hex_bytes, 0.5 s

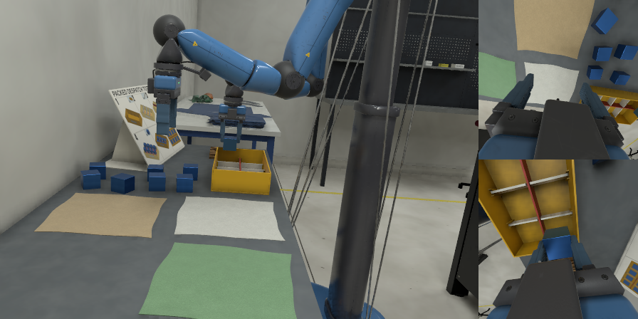R -11 281 1396, 0 100 0, -100 0 0, 48. L -167 173 960, 0 100 0, 0 0 100, 94. Base. Camera 1193, 2 25 97, 100 -7 0

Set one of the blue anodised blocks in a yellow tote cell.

7F97F886E800800800996800800800800800800000800800800
